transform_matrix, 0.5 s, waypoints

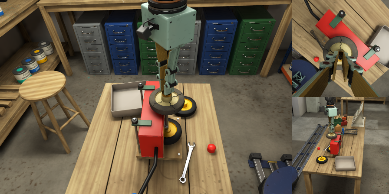R 770 -60 1040, 0 0 -100, 57 -82 0, 12. Base. Camera 764 428 1453, 11 -72 -69, -99 -9 -7
matrix: 0.819 0.573 0.001 0.770 0.573 -0.819 0.000 -0.060 0.001 0.001 -1.000 1.040; gripper: 0.012
base: 0.000 0.000 0.000

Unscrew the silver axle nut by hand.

matrix: 0.153 0.988 0.001 0.770 0.988 -0.153 0.001 -0.060 0.001 0.001 -1.000 1.040; gripper: 0.000
